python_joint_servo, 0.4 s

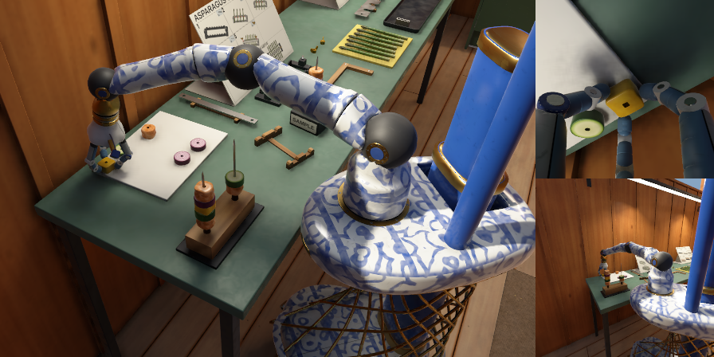R joints -130 -76 -127 47 -58 65 8, 640 -362 833, 16 -11 -98, 93 -32 19, 39, tips 0 -27 147, 23 14 147, -25 14 146. Torso joints 519. Base. Camera 518 673 1676, -22 -70 -68, -96 27 3
arm.servo_j([-2.269, -1.321, -2.216, 0.819, -1.008, 1.127, 0.135])
arm.gripper.move(0.039)
arm.move_thumb(0.000, -0.027, 0.147)
arm.move_index(0.023, 0.014, 0.147)
arm.move_middle(-0.025, 0.014, 0.146)
torso.move(0.519)
base.move(0.000, 0.000, 0.000)

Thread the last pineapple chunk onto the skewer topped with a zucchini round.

arm.servo_j([-2.268, -1.325, -2.217, 0.821, -1.010, 1.123, 0.136])
arm.gripper.move(0.020)
arm.move_thumb(0.000, -0.019, 0.143)
arm.move_index(0.011, 0.006, 0.142)
arm.move_middle(-0.012, 0.007, 0.141)
